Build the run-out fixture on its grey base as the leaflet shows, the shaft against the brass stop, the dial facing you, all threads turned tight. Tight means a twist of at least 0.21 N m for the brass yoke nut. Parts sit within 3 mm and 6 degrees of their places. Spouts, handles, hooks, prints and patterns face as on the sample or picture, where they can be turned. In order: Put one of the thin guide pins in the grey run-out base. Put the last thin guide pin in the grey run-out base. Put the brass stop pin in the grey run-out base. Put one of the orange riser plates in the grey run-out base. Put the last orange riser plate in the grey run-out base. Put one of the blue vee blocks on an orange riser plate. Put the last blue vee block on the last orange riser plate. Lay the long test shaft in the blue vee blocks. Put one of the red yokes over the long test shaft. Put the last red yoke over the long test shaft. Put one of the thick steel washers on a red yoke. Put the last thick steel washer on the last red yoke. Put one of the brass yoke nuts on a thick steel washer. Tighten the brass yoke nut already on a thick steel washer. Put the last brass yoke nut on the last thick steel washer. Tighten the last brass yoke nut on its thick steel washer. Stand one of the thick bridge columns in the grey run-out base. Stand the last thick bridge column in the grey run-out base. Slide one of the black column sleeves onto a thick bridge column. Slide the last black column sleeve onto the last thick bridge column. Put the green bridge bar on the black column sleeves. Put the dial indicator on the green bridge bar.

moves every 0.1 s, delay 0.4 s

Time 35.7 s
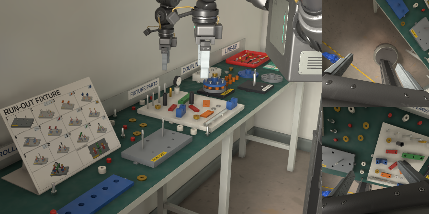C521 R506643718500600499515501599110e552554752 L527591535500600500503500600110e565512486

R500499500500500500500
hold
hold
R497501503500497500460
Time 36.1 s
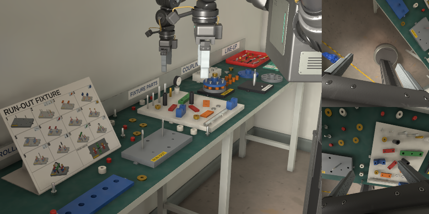C521 R506644719500600500520500598110e553554752 L527591534500600500503500600110e565512486

R493503506501493500460e496497496
R486512512501488500460e493499494
R480521516500485500460
R476531521500483500460
R473536523500483500465
R472539525500483500500
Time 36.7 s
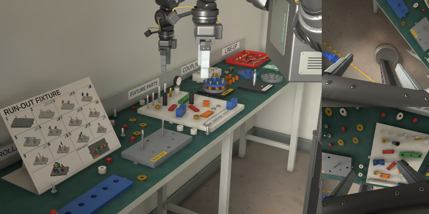C521 R504645721500600500513500599093e551554751 L527591534500600500503500600110e565512486

R473539523500483501500
R477537520500483501500
R482533516501484501500
R488525510501486501500
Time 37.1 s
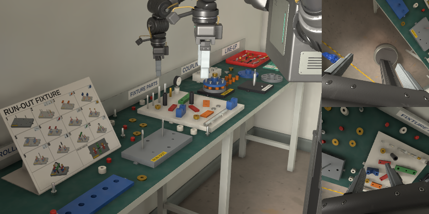C521 R494657730501600500490500599037e544561745 L527591534500600500503500600110e565512486

R494516505500490501500e495516494
R498508502
R500503501500498500500
hold
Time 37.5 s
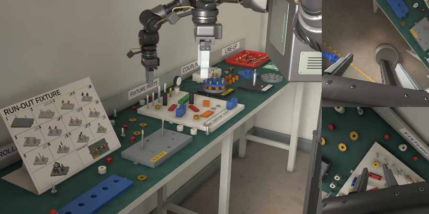C521 R485672737501600500468500595037e538570738 L527591534500600500503500600110e565512486

hold
hold
R500503500500500500488
R500507500
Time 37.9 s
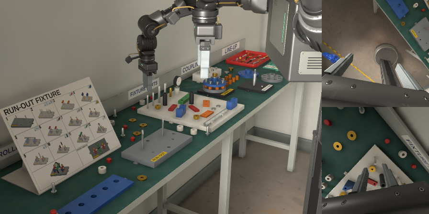C521 R484675738500600500461500592037e538573737 L527591535500600500503500600110e565512486

R500514500
R499520500
R500524500
R500523500
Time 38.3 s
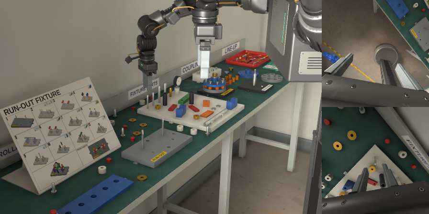C521 R484676738500600500461500592037e537574737 L527591534500600500503500600110e565512486

R500517500
R500511500
R500504500500500501500
hold
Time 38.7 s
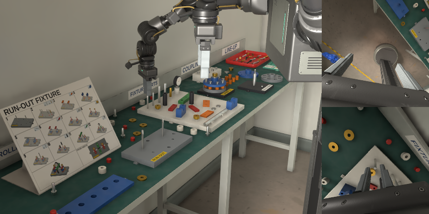C521 R484684738501600500461500592025e536580734 L527591534500600500503500600110e565512486

hold
R500500500500500500476
hold
hold
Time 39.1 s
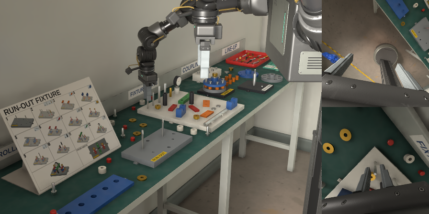C521 R484688738500600500461500592025e536583733 L527591534500600500503500600110e565512486

hold
hold
hold
hold
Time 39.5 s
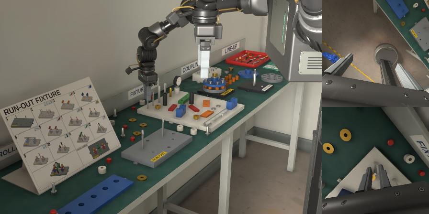C521 R484688738500600500461500592008e536583733 L527591534500600500503500600110e565512486

hold
R500494500
R500485500
R500471497
R501461492
R502462476500502500500
R504469460500503500500
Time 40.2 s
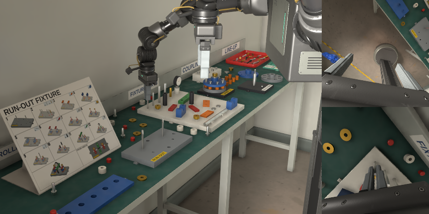C521 R484686738500600500461500592007e536581734 L527591534500600500503500600110e565512486

R504480448500505499500
R503489444500506499500
R504497442500507499500
R504500442500507500500
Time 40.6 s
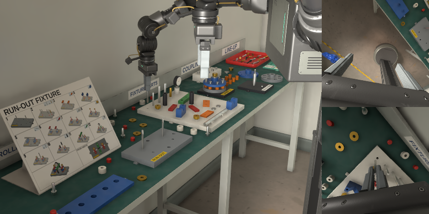C521 R485672732499600500462500593007e538570738 L527591535500600500503500600110e565512486

R505501442499507500500e485502477
R505501442499507500500
R504500442500507500500
R504501442500507500500
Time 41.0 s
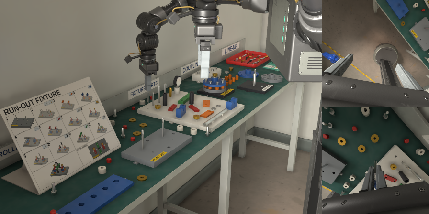C521 R486668709500600501470499595007e533570732 L527591534500600500503500600110e565512486

R504501442500507500500
R505502443499507500500
R505501442499507500500
R504501442500507500500
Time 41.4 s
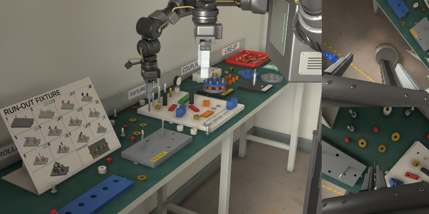C521 R488669686500600500480500598007e527571720 L527591535500600500503500600110e565512486

R504501442500507500500
R505503442500507500500
R504506442500507500500
R504510444500507500500e497510448
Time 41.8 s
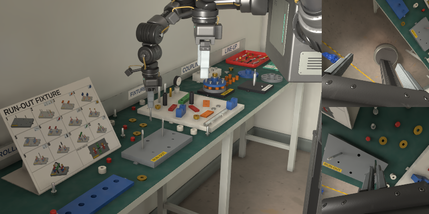C521 R489669662500600500490500599007e521574704 L527591535500600500503500600110e565512486

R504518452500507500500e501513453
R503524464500507501500
R502523480500506501500
R500518493499504500500
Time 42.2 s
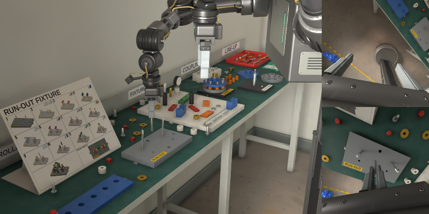C521 R491671639500600500500500600007e519578684 L527591534500600500503500600110e565512486

R499510501499502500500
hold
hold
hold
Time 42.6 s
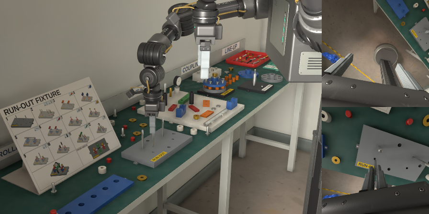C521 R492680626500600501509499600007e520585672 L527591534500600500503500600110e565512486

hold
R500500500
R501502500
R501504500
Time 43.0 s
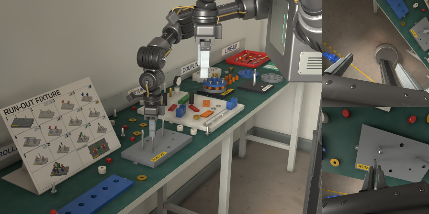C521 R492681626500600500510500600007e520586673 L527591535500600500503500600110e565512486

R501505500
R500506500
R500506500
R500506500
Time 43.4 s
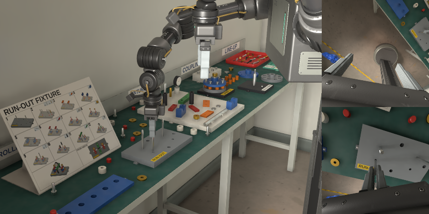C521 R492682626500600500510500600007e520586672 L527591534500600500503500600110e565512486

R500506500
R500507500500500500500
R500508500
R500509500
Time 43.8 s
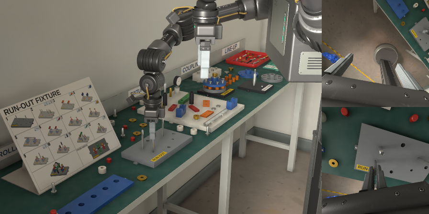C521 R492684626500600500510500600007e521588672 L527591534500600500503500600110e565512486

R500509500
R500509500
R500509500
R500507500
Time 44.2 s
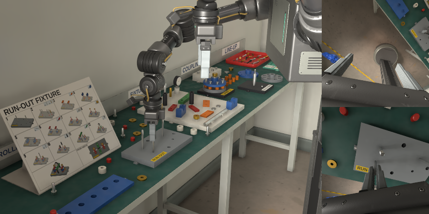C521 R492686626500600500510500600007e521589671 L527591534500600500503500600110e565512486

R500507500
R500506500
R500503500
R500501500
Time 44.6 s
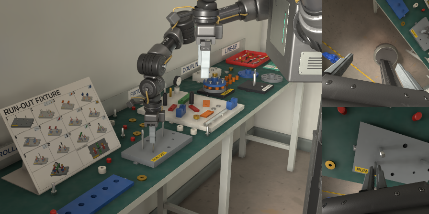C521 R492688626500600500510500600007e521590670 L527591534500600500503500600110e565512486

R500500500
hold
hold
R500500500500500500513
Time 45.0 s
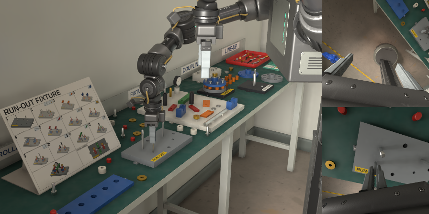C521 R492688626500600500510500600007e521590670 L527591534500600500503500600110e565512486

hold
hold
hold
R500498500
R501493500
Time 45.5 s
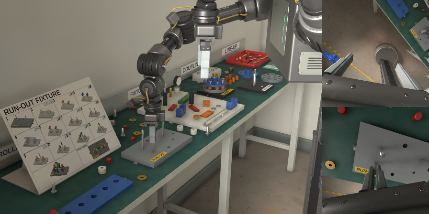C521 R492688626500600500510500600011e521590670 L527591534500600500503500600110e565512486

R500484501
R500471502
R500462508500500500516
R500459520500498500500e494468528
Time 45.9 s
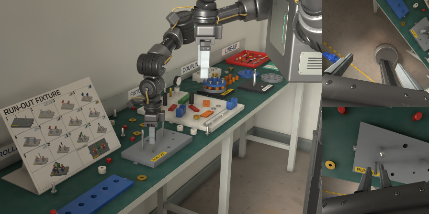C521 R492687626500600500510500600020e521589671 L527591534500600500503500600110e565512486

R500464534500497500500e495465537
R499474546500495499500e499471544
R500485553500494499500e502479547
R499494556500494499500e506487548
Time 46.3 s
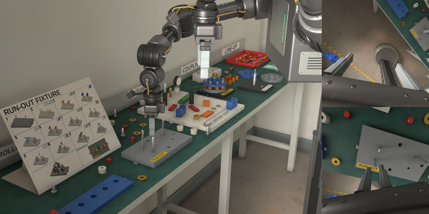C521 R492675628500600500510500600031e519580678 L527591534500600500503500600110e565512486

R500499556500494500500e507495547
R499502556500494500500e511496546
R500503555500494500500e512498543
R500503556500493500500e513497541
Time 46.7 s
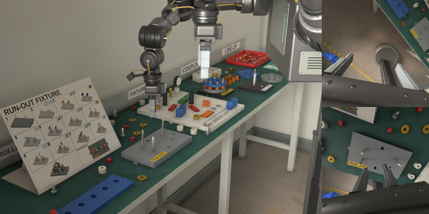C521 R492666647500600500502500600036e520570697 L527591534500600500503500600110e565512486

R500503555500493500500
R499503556500494500500
R499503556500494500500
R499503556500494500500
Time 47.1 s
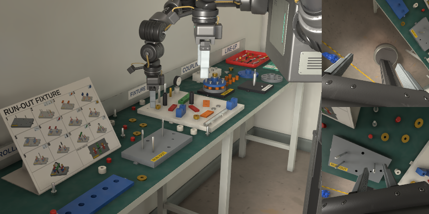C521 R491666669500600500494500600036e525569715 L527591534500600500503500600110e565512486

R499503556501494500500
R499503556501494500500
R499503555500493500500
R499503555500493500500
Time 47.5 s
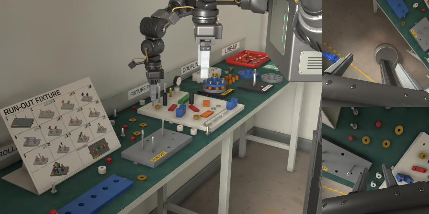C521 R491668692500600500485500599036e532568729 L527591534500600500503500600110e565512486

R500503555500494500500
R499504556500494500500
R500505555500494500500
R500507549501494500500
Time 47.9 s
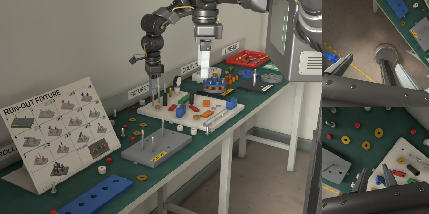C521 R491669715500600500475500597036e539568739 L527591534500600500503500600110e565512486

R500509542501494501500
R499509527500495501500
R500508516500496500500
R500505506
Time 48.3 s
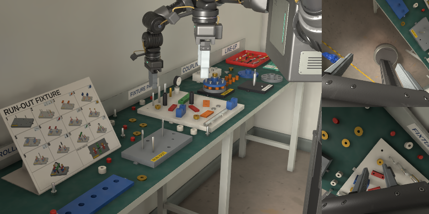C521 R491671737500600500467501594036e543569744 L527591534500600500503500600110e565512486

hold
hold
hold
R500503499500500500488
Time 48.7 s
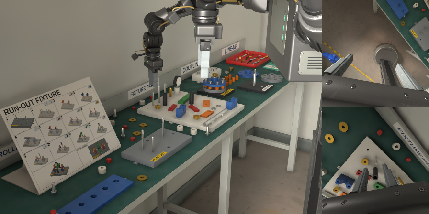C521 R491674748500600500461500592036e543572744 L527591535500600500503500600110e565512486

R500507500
R500514500
R500520500
R500524500
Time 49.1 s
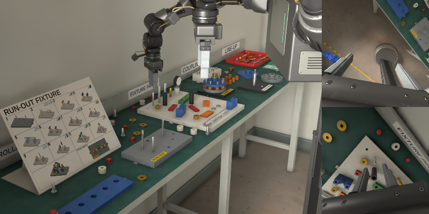C521 R491675748500600500461500592036e543572744 L527591534500600500503500600110e565512486

R500523500
R500517500
R500510500
R500505500
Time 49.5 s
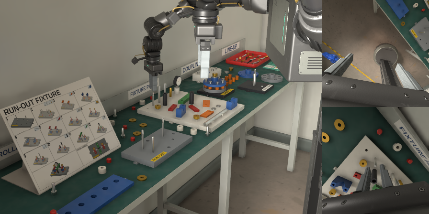C521 R491681747500600500461500592024e542577742 L527591534500600500503500600110e565512486

hold
hold
R500500500500500500476
hold
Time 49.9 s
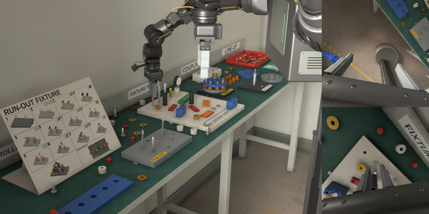C521 R491687748500600500461500592024e541581740 L527591534500600500503500600110e565512486

hold
hold
hold
hold
hold
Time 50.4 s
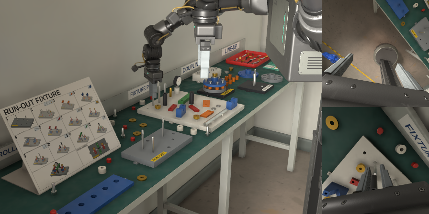C521 R491688748500600500461500592015e541581740 L527591534500600500503500600110e565512486

hold
R501493500
R501485499
R500472498
R501461495
R504456484500502500500
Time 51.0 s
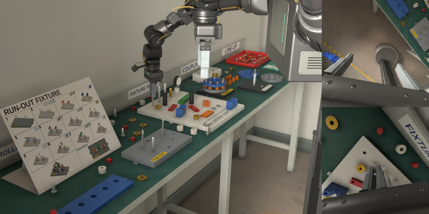C521 R491687747500600500461500592007e541581740 L527591534500600500503500600110e565512486

R508459471500503500500
R510470457500505500500
R511482449500507499500
R512493445500508499500
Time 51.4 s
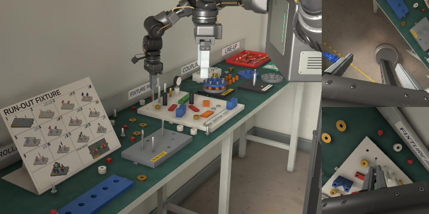C521 R491673745500600500462500592007e544571745 L527591535500600500503500600110e565512486

R512500444499508499500
R513504444499508500500
R513504443500508500500
R513504444500508500500
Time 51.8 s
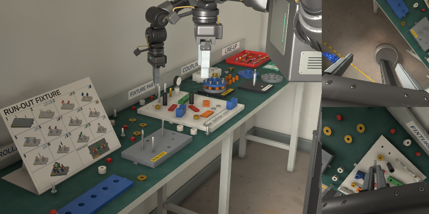C521 R495664726500600501470499595007e545565746 L527591534500600500503500600110e565512486

R513504443500508500500e480506475
R512504444499508500500e479505472
R513504444499508500500
R513505444499508500500
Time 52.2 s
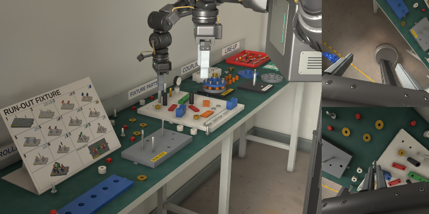C521 R501666703500600501481499598007e539568740 L527591535500600500503500600110e565512486

R513507445500508500500
R513509444500508499500
R512513447500508500500
R510520455500508500500
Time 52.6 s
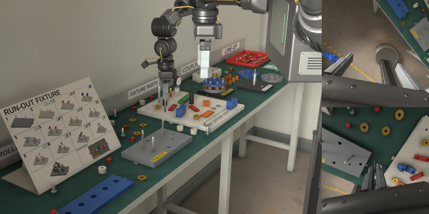C521 R505668680500600500492500600007e531571728 L527591534500600500503500600110e565512486

R508526466500507500500
R505525481499506500500
R502519494499505500500
R500510500
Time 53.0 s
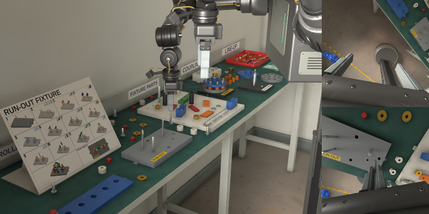C521 R510673659500600501503499600007e524578711 L527591534500600500503500600110e565512486

hold
hold
L500500499
hold
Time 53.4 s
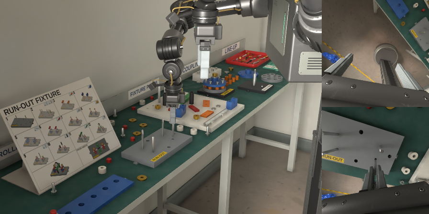C521 R511681654500600500510500599007e524584706 L527591535500600500503500600110e565512486

R500500501
R500502501
R500504501
R500505500
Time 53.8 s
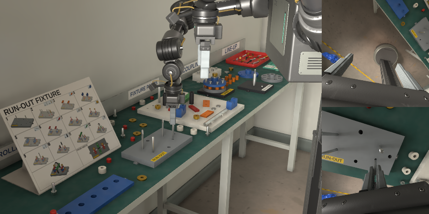C521 R511681654500600500510500599007e524584706 L527591534500600500503500600110e565512486

R500505500
R500506500
R500506500
R500506500
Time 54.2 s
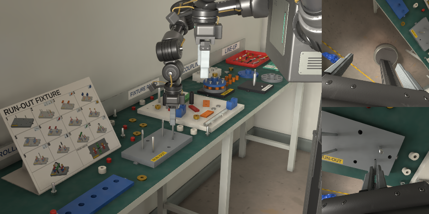C521 R511682654500600500510500600007e524585706 L527591534500600500503500600110e565512486

R500507500e499501496
R500508500e500503497
R500508500e500504497
R500509500
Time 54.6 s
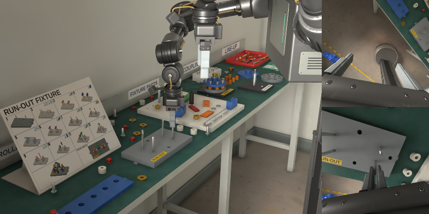C521 R511684654500600500510500600007e524587706 L527591534500600500503500600110e565512486

R500509500500500500500
R500509500
R500509500
hold
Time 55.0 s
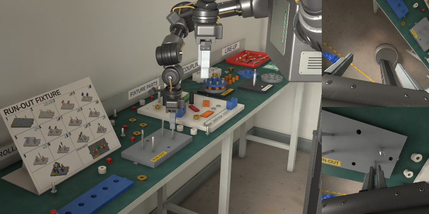C521 R511687654500600500510500599007e524587705 L527591534500600500503500600110e565512486

R500507500
R500505500
R500502500
R500500500
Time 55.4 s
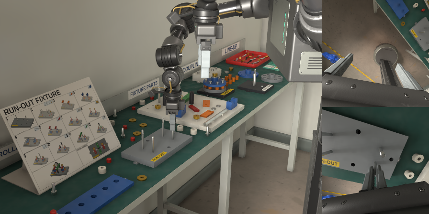C521 R511688654500600500510500599007e524588705 L527591534500600500503500600110e565512486

hold
hold
R500500500500500501513
hold
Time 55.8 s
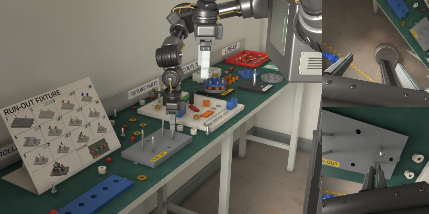C521 R511688654500600500510500599007e524588705 L527591534500600500503500600110e565512486

R500500500500500500500
hold
hold
R501495500
R501489500
